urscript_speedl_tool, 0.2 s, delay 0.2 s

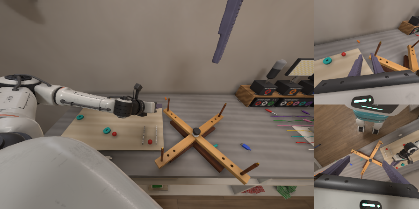R 170 54 165, 0 100 0, -81 0 58, 128. L 0 397 462, 48 55 69, 88 -25 -41, 32. Base. Head 36 40. Camera 528, 0 64 76, 100 0 0

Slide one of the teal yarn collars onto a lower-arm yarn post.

speedl(in_tool([0.000, 0.000, 0.000, 0.00, 0.00, 0.00]), a=5) # right
rq_move(0) # right
speedl(in_tool([0.021, -0.115, -0.019, 0.02, -0.14, -0.73]), a=5) # left
rq_move(152) # left
set_base([0.000, 0.000, 0.00])
set_head([0.00, 0.00])
